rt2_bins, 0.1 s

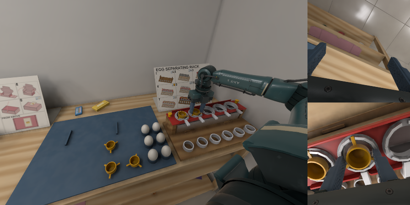R 397 -487 119, 0 1 -100, -32 -95 -1, 49. L 314 474 207, 0 0 -100, 0 100 0, 110. Base. Head -31 35. Camera 105 -45 511, 70 -41 -58, -51 -86 0

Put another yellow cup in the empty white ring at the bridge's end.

0 128 128 132 128 128 128 128 128 128 128 128 128 128 0 128 128 128 128 128
